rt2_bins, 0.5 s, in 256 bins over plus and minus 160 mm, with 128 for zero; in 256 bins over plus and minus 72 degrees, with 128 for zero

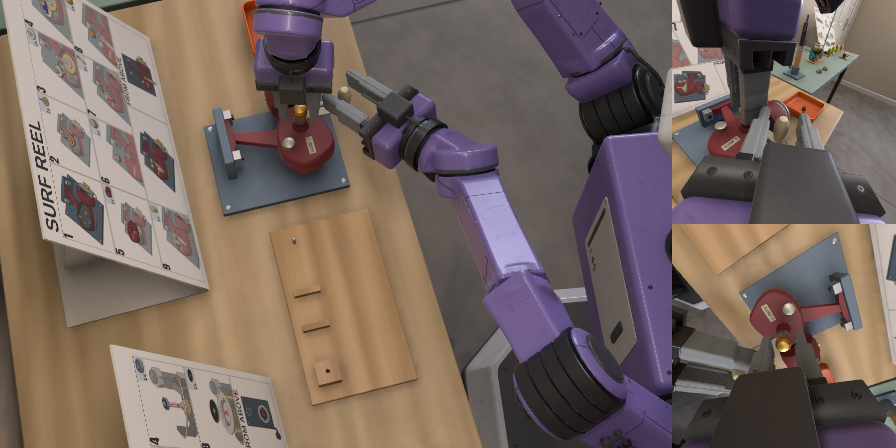R 513 -257 115, 0 0 -100, 99 -14 0, 29. L 452 -269 122, 67 -72 -18, -73 -68 -1, 36. Base. Camera 491 477 1321, -1 -42 -91, -100 8 -3

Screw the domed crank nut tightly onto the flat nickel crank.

0 128 128 157 128 128 128 175 107 150 134 127 128 129 156 128 128 128
